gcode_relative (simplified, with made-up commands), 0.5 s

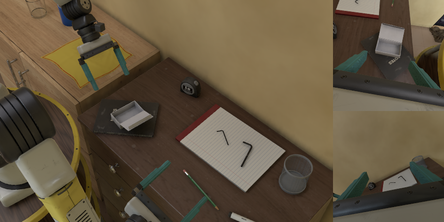R 378 -515 272, 96 26 -7, 22 -92 -32, 110. L 467 30 129, 2 -65 -76, -100 -2 0, 110. Camera 59 -948 1165, 35 55 -76, 83 -56 -2

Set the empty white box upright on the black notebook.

M2
